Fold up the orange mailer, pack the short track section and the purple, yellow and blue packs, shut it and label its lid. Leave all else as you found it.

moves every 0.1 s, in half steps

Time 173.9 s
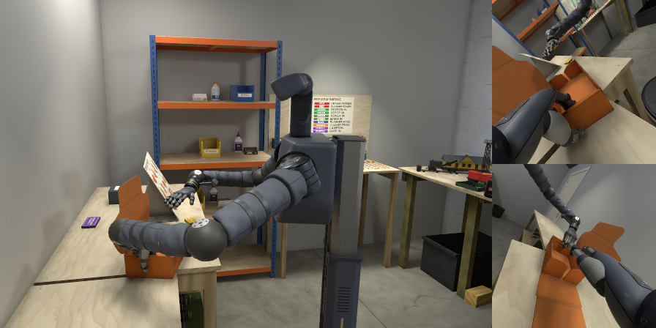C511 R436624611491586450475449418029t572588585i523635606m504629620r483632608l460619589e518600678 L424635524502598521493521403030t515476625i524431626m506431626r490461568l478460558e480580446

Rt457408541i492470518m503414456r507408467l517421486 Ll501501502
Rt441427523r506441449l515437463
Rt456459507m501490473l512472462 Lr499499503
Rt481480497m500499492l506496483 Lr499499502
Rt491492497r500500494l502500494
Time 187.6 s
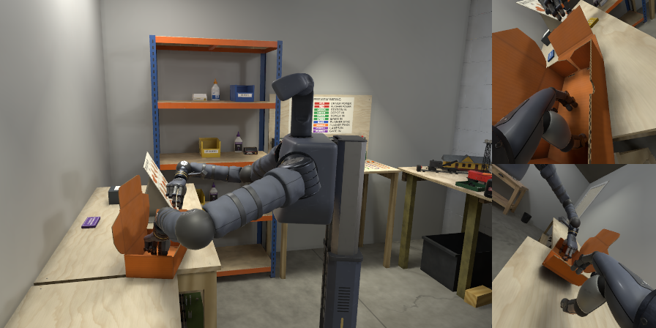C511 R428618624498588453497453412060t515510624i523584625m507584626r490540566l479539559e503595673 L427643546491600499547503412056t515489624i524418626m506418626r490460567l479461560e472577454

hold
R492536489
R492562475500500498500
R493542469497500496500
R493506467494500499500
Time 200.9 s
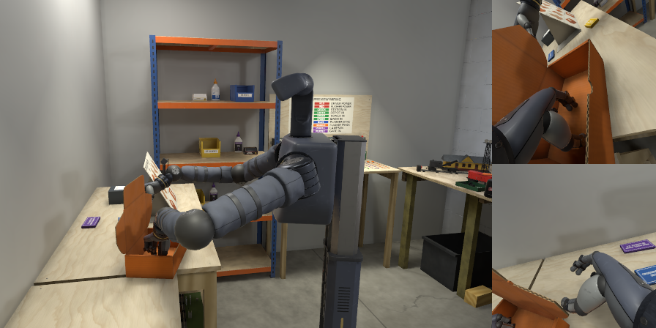C511 R395611597497557418400500503055t515512624i523582626m506582625r490540566l479539560e494592667 L427643546491600499547503412056t515488625i524418626m506418626r490460567l479461560e472577454

R549504490t500499500
R543500481 Lt507491500
R534498470
R522496464
R514492459t502499501e494494499
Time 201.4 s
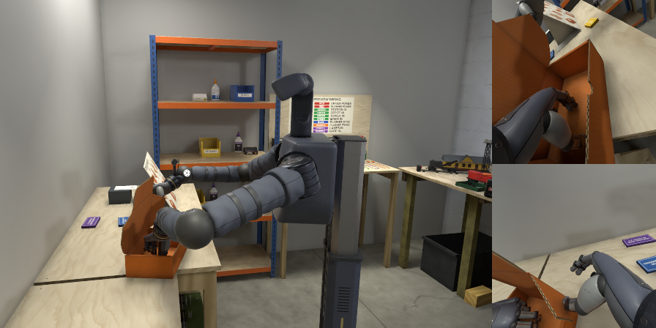C511 R406610592497557418400500504052t513515624i523582626m506582625r490540566l479539560e500592672 L427643547491600499547503412056t515489625i524418626m506418626r490460567l479461560e472577454

R507490456t503498501i500499500m500498500
R503490457t504501501i500496500m500496500
R500492462t504501500i500495500m500495500
R496494466t504509499r500500499l500500499
R493498469t504523496i499490499m500490498r500500497l500500498
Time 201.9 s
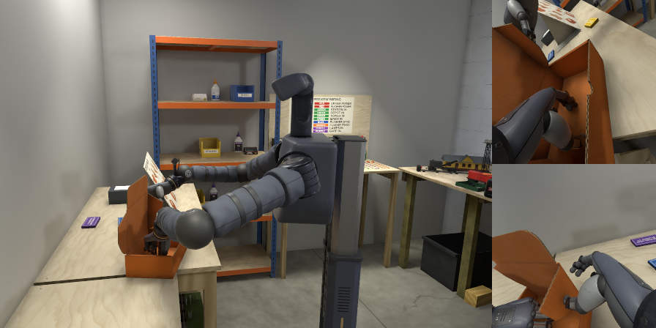C511 R408607582497557418400500503045t513518624i523577626m506578625r490540566l479539559e496592669 L427643546491600499547503412056t515489625i524418626m506418626r490460567l479461560e472577454

R491500471t504528493i499487497m500488496l500500497
R488500476t505532489i499483496m500484495r500500497
R489502480t503516495i500491498m500492498r500500497l501501497
R489502484i500492498m500494499r500500497
Rt501504499i500496500m500498500r500500498
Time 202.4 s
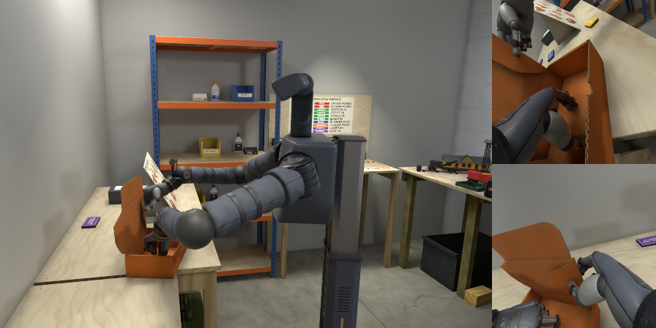C511 R407607577497557418400500504004t515545618i523564623m506564621r490540561l479540555e493594666 L427643547491600499547503412056t515489625i524418626m506418626r490460567l479461560e472577454

R492502503t501499500i499500500m500501500r500500501l500499501
R491504522t500497500i500503500m500503500l500499502
R494508548t500496500i500505500m500504500
R495510570t500497500i500505500m500504500r500500501l500500501 Lt507491500
R496510578t500496501i500505501m500505501
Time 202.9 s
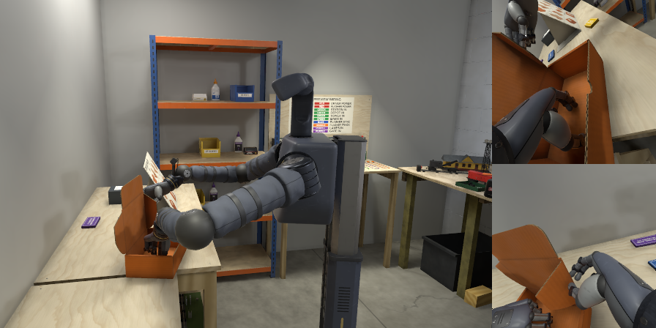C511 R407607585497557418400500503012t515540619i523568623m506567622r490540562l479539557e497592670 L427643546491600499547503412055t515488625i524418626m506418626r490460567l479461560e472577454

R495508572t500487504i500505501m500506502r500500502l500500501 Lt507492500
R495506543t500483504i501505501m500506502l500500502
Rt500484504i501504501m500505502r500500502
Rt500489502i501503501r500500502l500500502
Rt500494501i500502501m500502501
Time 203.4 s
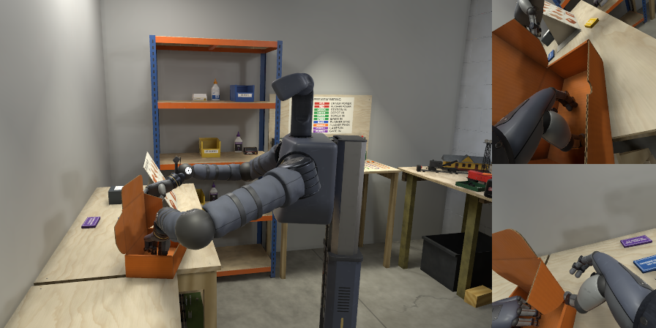C511 R407608595497557418400500503038t515521624i523575625m506575624r491540565l479539559e501591674 L427643546491600499547503412055t515488624i524418626m506418626r490460567l479461560e472577454

R496502501t500496501
R502504502502500500500t500500501i500499500m500499500 L502530498t507492500
R536504498514496502500t500501500m500499500e518480523 L502508498
R574504494527490502500t500501500e532468537 L502484498
R593502489531488503500e538470536 L500460502t506495500
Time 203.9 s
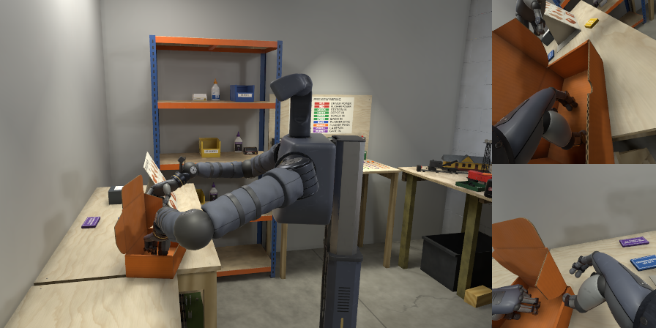C511 R415609595499565424400499500040t515520625i523574625m506575625r490540566l478539559e505587679 L427642546492600499547503412049t520482625i524418626m506418626r490460567l479461560e473576453

R600502481531488505500m500500501e535476529 L502440498506498501500t497504500
R596502470531490505500e521484517 L507426483513488494500t494507500
R586506455531490503500e498494500 L508418462522478486500
R557506430531488503500 L503418445525474482500t497504500
R529504408531488503500 L499426433525474482500
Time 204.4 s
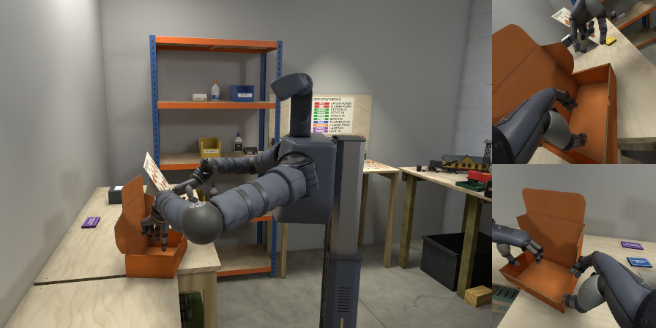C511 R438610585502584446401496489040t515519625i524574625m506575626r490540566l479539559e506585680 L429622540499599513559511420055t516488625i524418626m506418626r490460567l479461560e480569443

R506506400533488505500 L493440422527474481500
R490516402533488505500 L492454412527472481500
R473536421531488503500 L486470405525472482500
R460558444531488505500 L484482401525474482500
R456576469531490505500e458504440 L482488402525474482500
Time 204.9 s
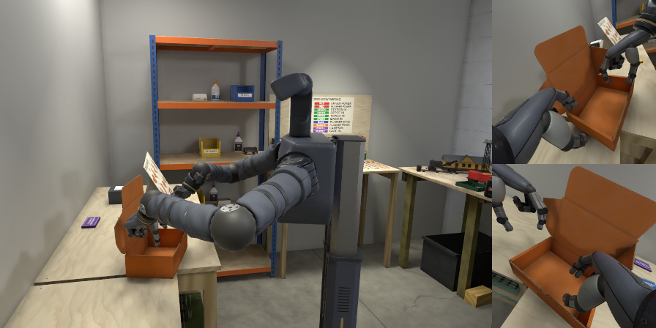C511 R434619564503597475403497477040t515519625i524574625m506575626r490540566l479539559e483590657 L426610516508592539580517442056t515488625i524418626m506418626r490460567l479461560e498565428

R463586484531490505500 L476490403525474482500
R475592494531490505500 L463492409525474482500e532494485
R489592496529490505500 L448494419525474482500
R496558499517494503500 L428498445525474482500
R498520500 L413504474525474482500
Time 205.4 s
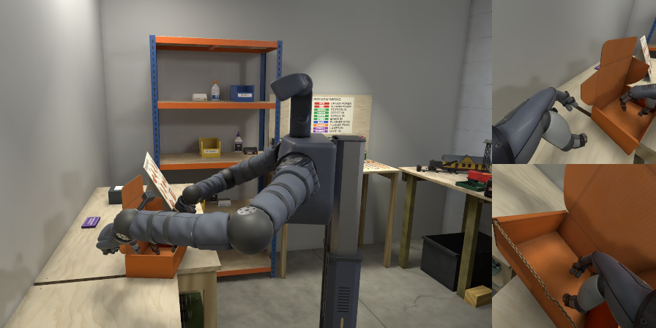C511 R428640562501600500405501469040t515519625i524574625m506575626r490540566l479539559e479594646 L414607494510578562594513468056t515488625i524418626m506418626r490460567l479461560e504566425

L405508501525472482500
L408510521525472482500
L418512544525472482500
L432512556524474484500e446512541
L460508541513484492500
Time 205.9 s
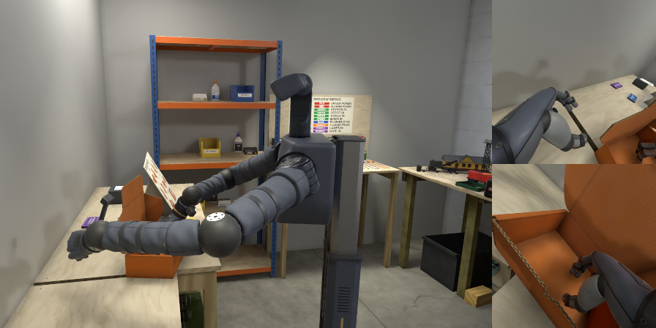C511 R428641562500600500405500469040t515519625i524574625m506575626r490540566l479539559e479594646 L390609501504559581600500494056t515488625i524418626m506418626r490460567l479461560e488572436

L486502516504494497500
hold
hold
hold
L500500502
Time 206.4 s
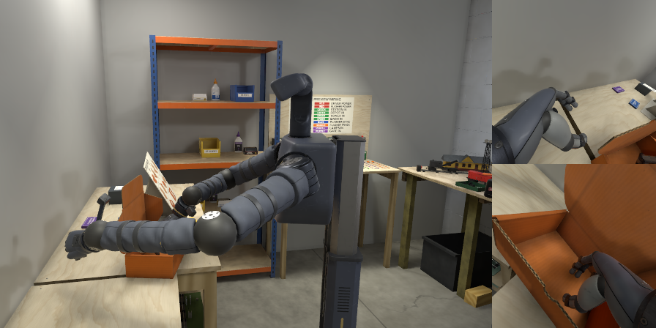C511 R428641562500600500405500469040t515519625i524574625m506575626r490540566l479539559e479594646 L389609503503557582600499497056t515488625i524418626m506418626r490460567l479461560e486572437

R502498502
R504496501 L501498504
hold
hold
hold
